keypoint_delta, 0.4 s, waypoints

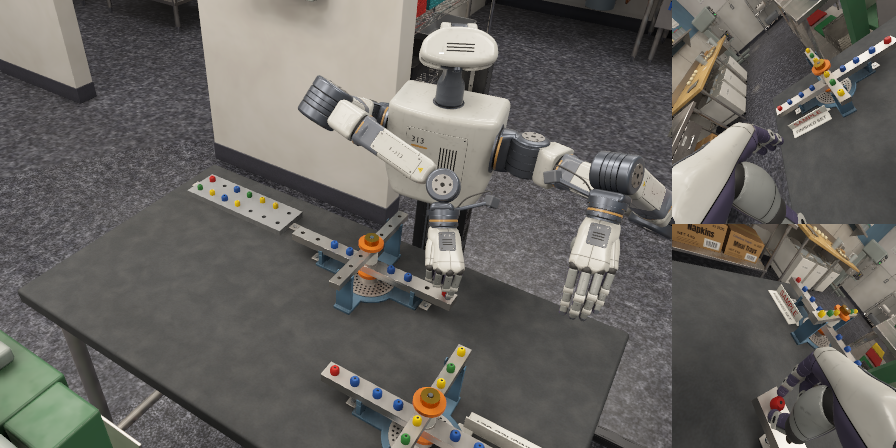R 251 893 931, 0 100 -2, 1 -2 -100, 9, tips 15 28 125, 16 61 126, 6 45 64, -10 42 57, -22 41 52. L 441 759 797, 0 100 0, 41 0 91, 96, tips 15 12 123, 21 -106 124, 4 -106 125, -13 -107 122, -28 -104 102. Base. Camera 971, 1 61 79, 100 -2 0

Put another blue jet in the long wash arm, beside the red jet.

R471437523500501507500501490t500495500i499510499m500499505r500497506l500499504 L500500500 B500500500
